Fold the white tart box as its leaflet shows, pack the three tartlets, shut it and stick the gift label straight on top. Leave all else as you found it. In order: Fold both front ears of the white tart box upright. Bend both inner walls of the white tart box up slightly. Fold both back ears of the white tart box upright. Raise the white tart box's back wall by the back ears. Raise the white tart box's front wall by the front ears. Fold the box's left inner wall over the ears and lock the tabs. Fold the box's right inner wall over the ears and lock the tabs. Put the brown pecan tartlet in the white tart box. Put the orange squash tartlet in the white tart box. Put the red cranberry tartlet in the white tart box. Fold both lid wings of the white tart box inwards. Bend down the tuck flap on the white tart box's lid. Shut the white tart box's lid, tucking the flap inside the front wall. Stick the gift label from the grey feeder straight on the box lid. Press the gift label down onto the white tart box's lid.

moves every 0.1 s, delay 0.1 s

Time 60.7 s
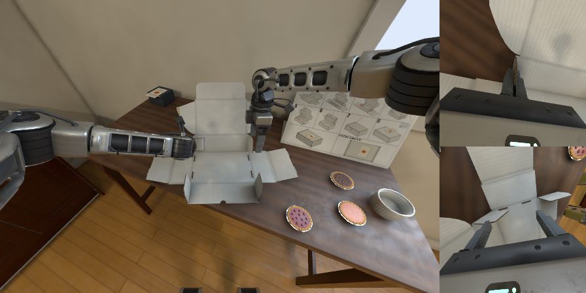C546 R530599349501599483501483401095e573522305 L469613365499563578600500502003e409546299 E500546

R500512500 L500500499507500500500
R500511500
R501511500
L500500502502499501530
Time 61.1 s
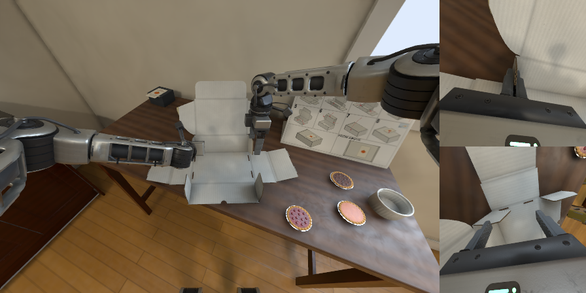C546 R530602350500599485501485401094e573524306 L469613365499557582600499501003e409549299 E500546

hold
L500501501501500500500
hold
L500500500
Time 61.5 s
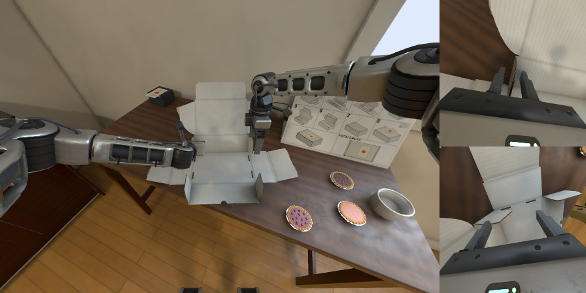C546 R530602351500599487501487401095e573524306 L469613365498556583600500502033e409550299 E500546

R502510494 L501494494e499494501
R502510492 L501486484500500500503
R502510489 L500479472499500500500
R501510487 L500476461497500500500e487487495
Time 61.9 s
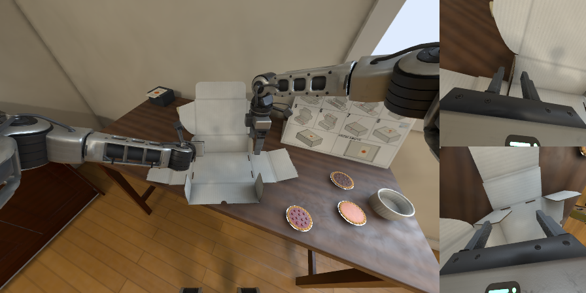C546 R530602350500599487501487401095e574523305 L469608358499557582600500502036e406546298 E500546

R501510485 L501482454493500500500e490488496
R501510484 L501494448489500501500e491494496
R502510485 L501501446487500500500e495497497
R502510486 L501503445486500500500
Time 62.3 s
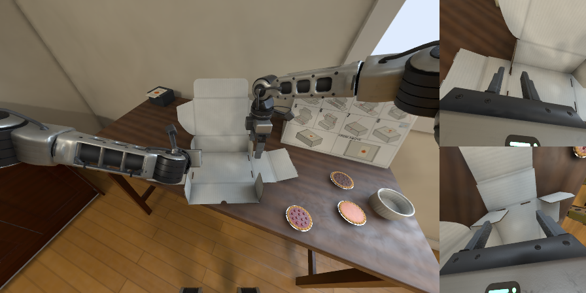C546 R530602346500599487501487401095e576522305 L469603339499565576600500501036e402543296 E500546

R502509489 L501504445485500500500
L501504446486500500500e501505499
R501507497 L500503463490499500500e502502501
L500502485
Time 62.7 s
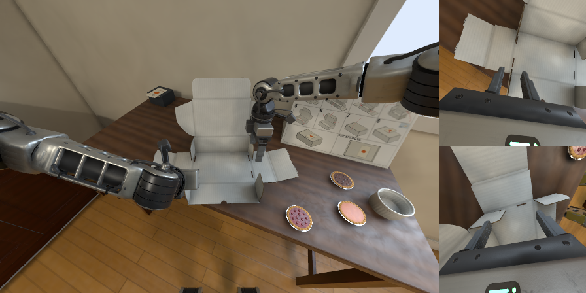C546 R530603343500599486501486401095e578522304 L470604316499579562600500501036e401544295 E500546

hold
hold
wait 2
L501502501
hold
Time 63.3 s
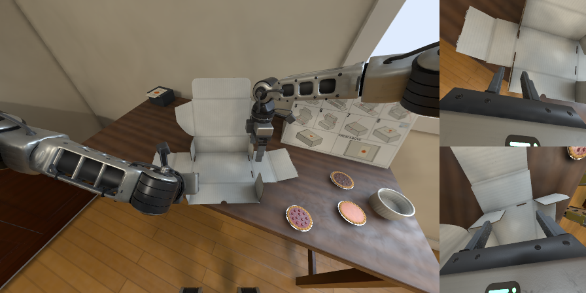C546 R530602343500599486501486401094e578522304 L470604314499580560600500502036e402544296 E500546

L501501501
hold
hold
R501507498497499500500 L500519503507500501500
R501507498497498500500 L500536504514499501497
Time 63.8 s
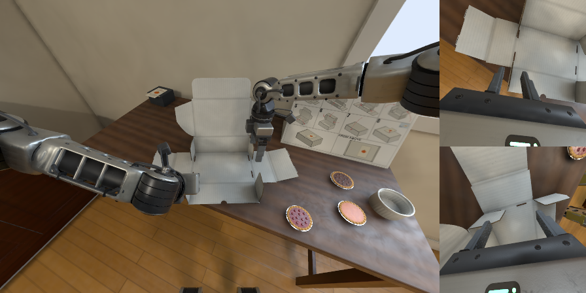C546 R530603343500599486501486401095e578522304 L470605315499579561600500502036e403547296 E500546

L501538503511499500500e512529499
R500507498 L501530503e507516499
L500518503
L500509502
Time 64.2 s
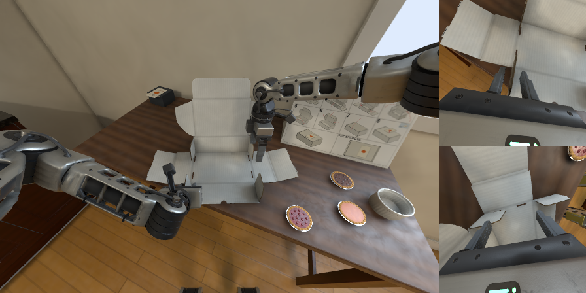C546 R530603343500599486502486401094e578522304 L470619316497571571600500503033e406556295 E500546

L500503501
L500501500500500500468
hold
hold
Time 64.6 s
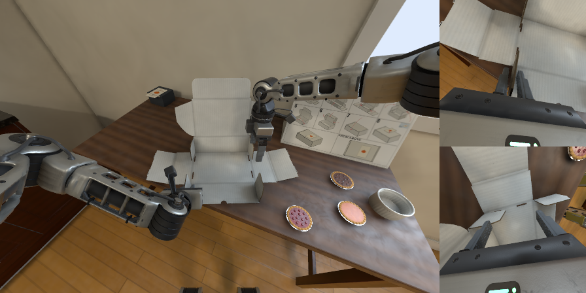C546 R530603343500599486502486401094e578522304 L470620316498571571600500503003e406556295 E500546

L499501501
L499501501499500500500
L499500502495500500500
L499499503489500501500
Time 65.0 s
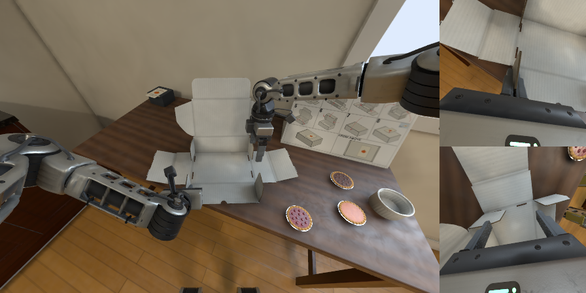C546 R530603343500599486503486401094e578522304 L470620316498571570600500503003e406556295 E500546

L499498504483500501500
L499497505479499500500
L499498506476499499500e494477502
L499498507474499499500
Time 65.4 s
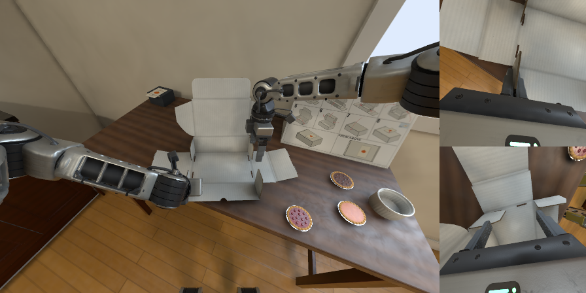C546 R530603343500599486503486401094e578522304 L470619318498587549600501502003e403550295 E500546

L499498507472499499500
L499499508472499500500
R501507497 L500500508471499500500
R501508495 L500500508472498500500
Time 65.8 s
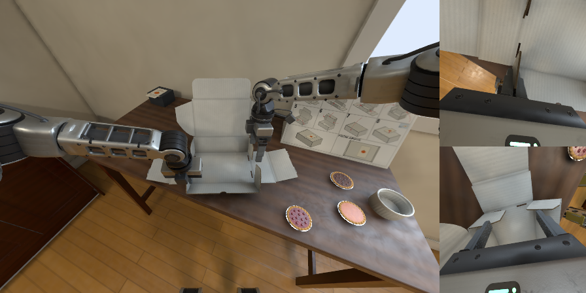C546 R530603343500599486503486401094e578522304 L470618321499599511600500502003e403542297 E500546

R501508493 L500501508473498500500
R501508492 L500502507474499500500
R501509492 L501502506477499500500
R501509492497500500495 L501502505481500500500
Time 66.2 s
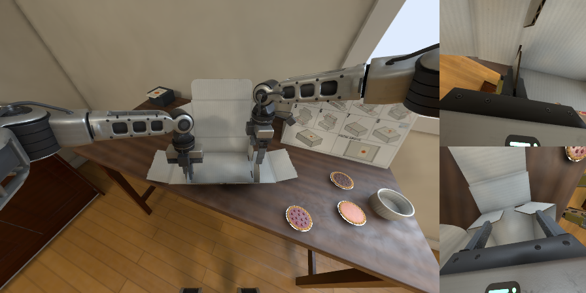C546 R530603341500599486503486401094e579522304 L470618324501596472600500503003e410544300 E500546

R501508495496500500500 L501502504486500500500
R501507498496500500496 L501502503491500500500
R501509499502500500500 L501501502496499500500
R501512499508500500500
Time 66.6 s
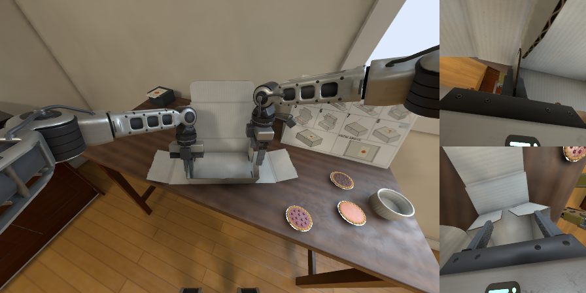C546 R530604340500599485502485401088e579522304 L470618325501589455600500503003e419548303 E500546

R501511499506499500500
L500501501499500500530
hold
R501508500499500500500
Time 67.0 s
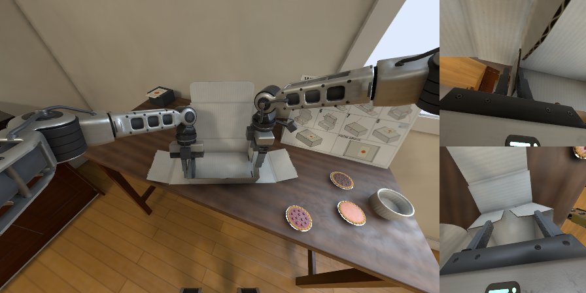C546 R530605340500600494503494400088e581521303 L470618326502589454600500503031e419548303 E500546

hold
L500499500
L500487499503500501500e494488501
L500471498506500501500e485477499
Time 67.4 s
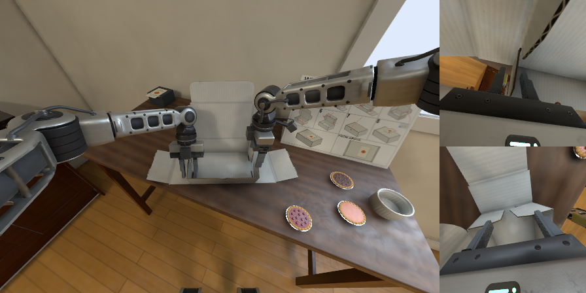C546 R530605340500600494503494400088e582521303 L470617325502589455600500503033e419548303 E500546

R500509500498500500500 L499455497509500500500
R499510502498500500492 L494448498511500499500
R498511503 L475462505512500498500
R498510503499500500493 L455484513512499496483
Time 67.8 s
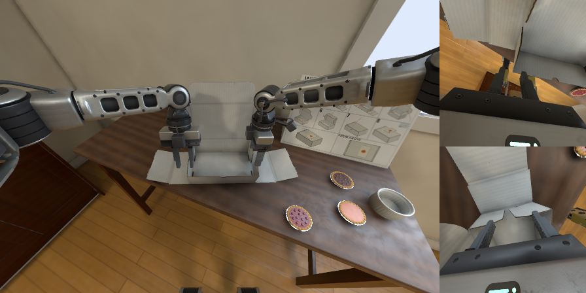C546 R529605340500600493502493400080e581521303 L468598324502595469600499503033e410537301 E500546

R498511503500500499500 L444502518511499495500
R497511503501499500493e493501503 L441509520511499494488e459500466
R498511504502499500500e495501502 L441512520511499494500e464501466
R499510503502500500496 L441513520510499495492e470504468
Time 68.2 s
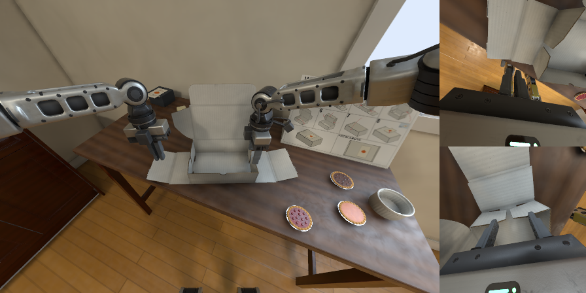C546 R528607341500600495503495400064e579521304 L444598331510599486599490504008e392535289 E500546

R500510502501500500500 L446521520509499494500e477508472
L455529519509499494500
L475539514506499495500
L496545510502500495500
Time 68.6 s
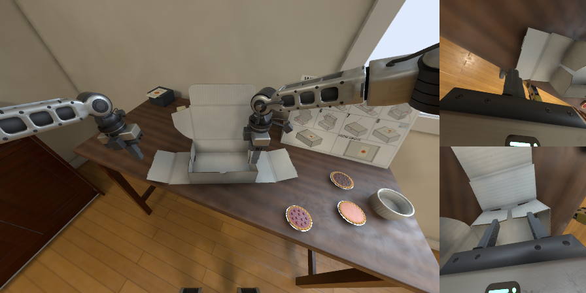C546 R528607342500600498503498400059e579521304 L422611339520598500598480503000e381539276 E500546

L506540507500500496500
L506530505500500498500
L503516503501500499500
hold
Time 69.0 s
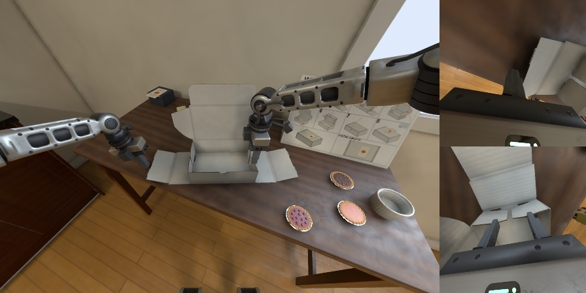C546 R528607342500600498503498400059e579521304 L424623341524597500597476503000e384545279 E500546

hold
hold
L507501503500500498500
L515498504500500495500
L521482503500500489500
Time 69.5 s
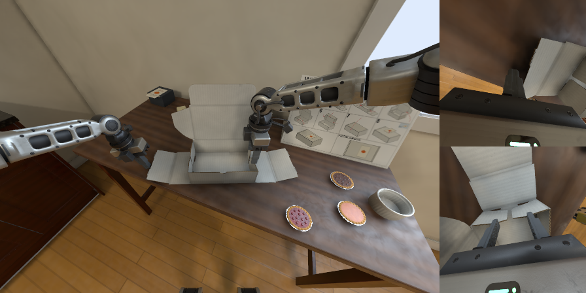C546 R528607342500600498503498400059e579521304 L426623341526597501596474503000e384546279 E500546

L524464503500500484500e495493496
L530457502500501488500e497489499
L533460502500501495500e502487506
L529471502500500498500
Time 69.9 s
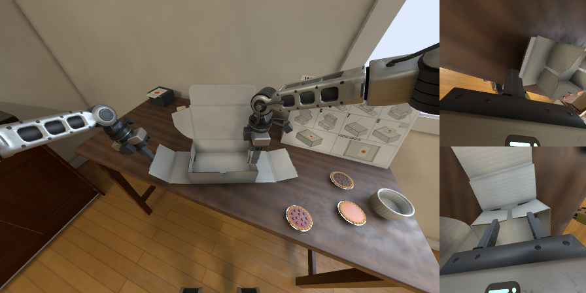C546 R528607342500600498503498400059e579521304 L435611342541591501591459502000e383543278 E500546

L523484502499500498540
L520496502499500497500
L522502502500500497540
L529504502500500497540
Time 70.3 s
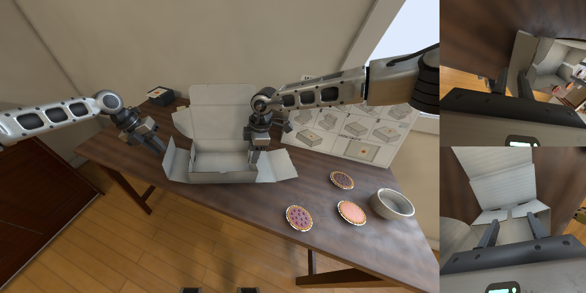C546 R528607342500600498503498400059e579521304 L446602342544590500590456502037e385541281 E500546

L537503502500500498534
L541504502500500500500
L539507502500500502493e520501519
L536508502500500503500e522498520
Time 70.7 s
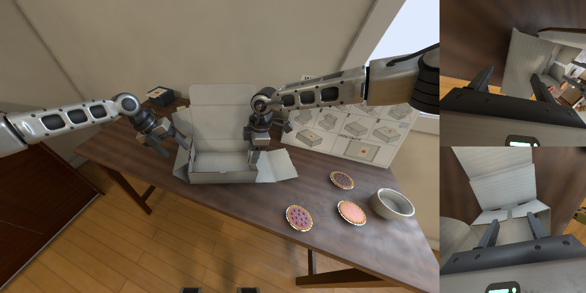C546 R527607342500600498503498400059e579521304 L462604343546589501589454502080e393543289 E500546

L533508502500500504483
L524508502500500505500
L514510502499500505495
L507515501499500508500
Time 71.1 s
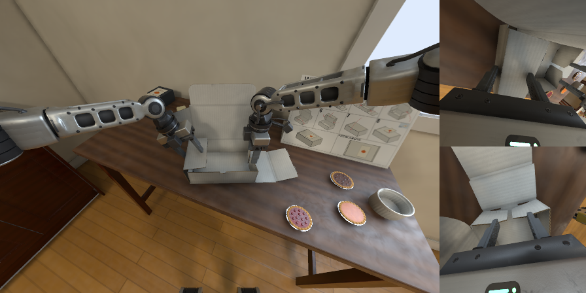C546 R527607342500600498503498400059e579521304 L474606343541591501591459502061e399543294 E500546

L504521501500500511506
L501524503505500513500
L499525504511499515500
L495521505514498517493
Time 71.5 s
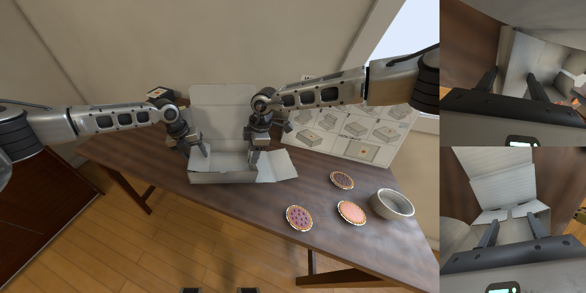C546 R527607342500600498503498400059e579521304 L475613343528596504596472502063e406543298 E500546

L493517506515498517480
L492513507515497514500
L494510506514497510488
L493507505511498506500
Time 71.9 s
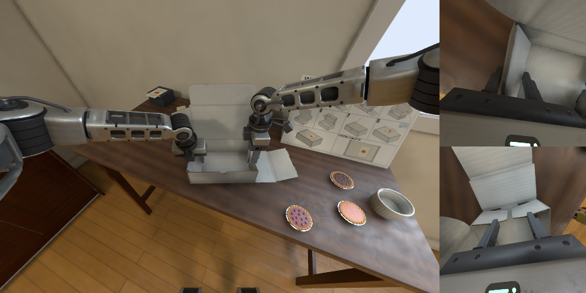C546 R527607342500600498503498400059e579521304 L472621346502596528600497502034e411542301 E500546

L493505504508500502490e498500499
L491503504504500501490e495497498
L492499503501500500490
L492498502500499501490
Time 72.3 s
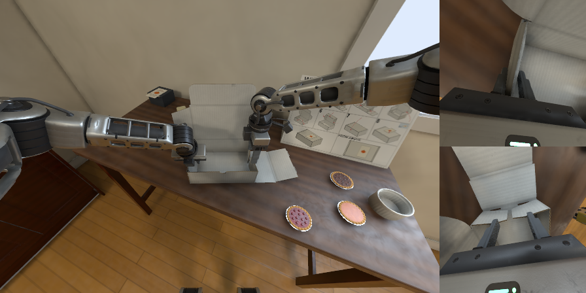C546 R527607342499600498503498400059e579521304 L470622346499593537600500502018e409541301 E500546

L495499502500499501492
L496506502
L498513502
L498516502
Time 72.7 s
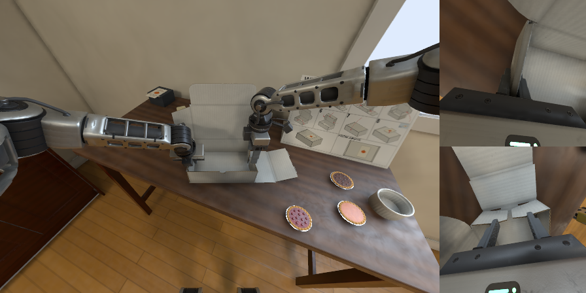C546 R527607342500600498503498400059e579521304 L470622346499593538600500502010e409542301 E500546

L499520501
L499521501
L499522501
L499522501
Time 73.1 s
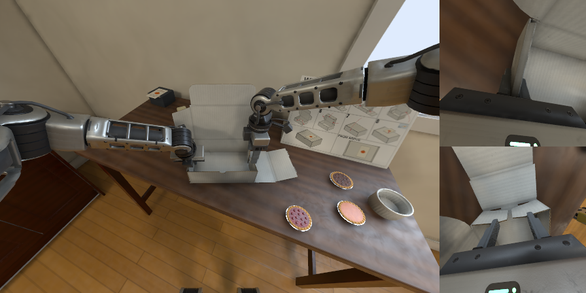C545 R527607343499600498503498400060e579521304 L469624347499592538600500503010e410543301 E500546

L499520501499500500500
hold
hold
R504497499499498500503 L499512501
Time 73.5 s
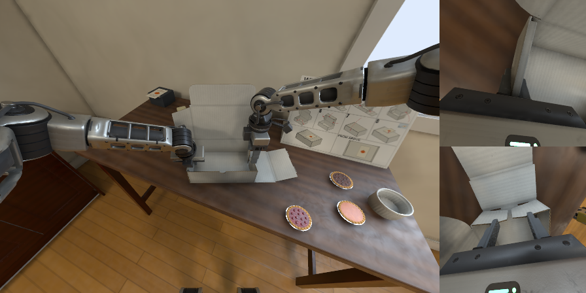C545 R527607343499600498503498400059e579521305 L469624347499593537600500502010e410543301 E500546

R510485497500494500489 L499506501500500500495
R525479493503482502500 L499504502501500500495
R541482488504470504478 L500504502501500500495
R549492489504463505500
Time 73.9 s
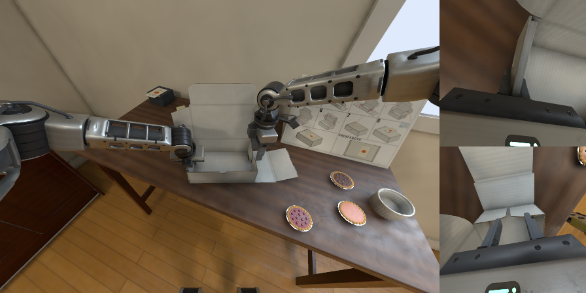C546 R535601339498600500521500402036e592517297 L469624346499593537600500502009e410543300 E500546

R548499494505461505489
R544506501505460505500
R541510506504460504489e524512479
R541513509504460504500e517512484
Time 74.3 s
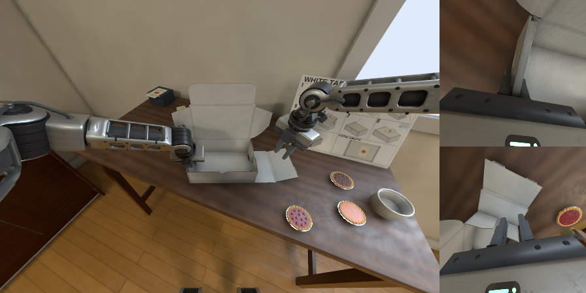C546 R553600337490599503566509425024e605521287 L469624346499593537600500502009e409543300 E500546

R540514509504460504493
R539516509505459504500
R536521509505461504495
R522531509504473504500
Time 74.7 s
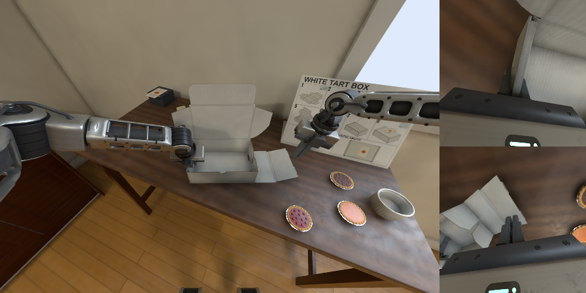C546 R570606341482598501595518475003e612527280 L469624346499593537600500502009e409543300 E500546

R506538509502486503500
R497535507501494502500
R496526505501498502500
R497514502
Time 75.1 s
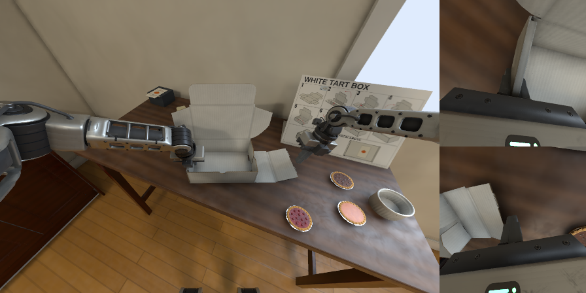C546 R575620344477597499597523502000e609535283 L469624346499593537600500502009e409543300 E500546

R499505501500500500500
hold
hold
R493501500500500502500
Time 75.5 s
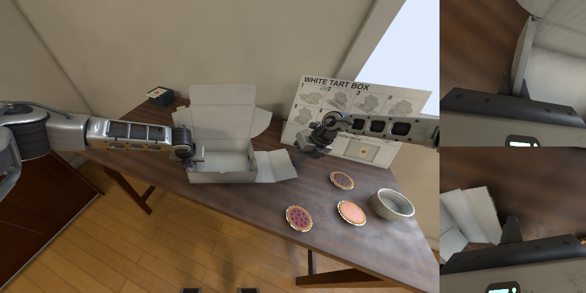C546 R574623345476597499597524502000e608537284 L469624346499593536600500502009e409543300 E500546

R485498500500500505500
R479482500500500511500e503497498
R476464500500500516500e507491493 Le502501501
R470456500500500512500
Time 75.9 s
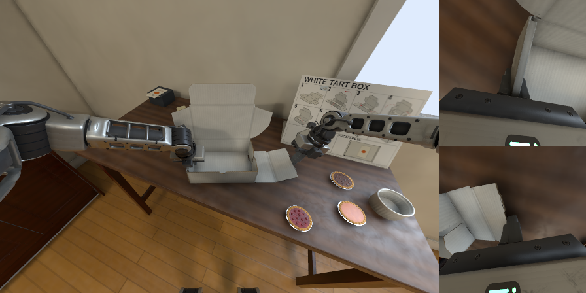C546 R569620345468595499595532502000e609537284 L469623346499593536600501502009e409543300 E500546

R468459500499500505500
R471471500499500502500
R477484500500500502540
R480496500500500503500
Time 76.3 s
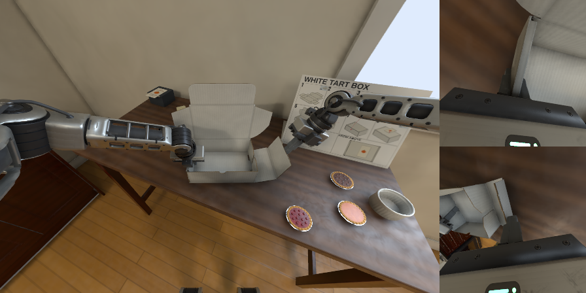C546 R556603344457590499590543502000e610531283 L469624346499593536600500502009e410542300 E500546

R479502500500500503540 L499504501
R471504500500499502540
R463503500500499502531
R460504500e484499517
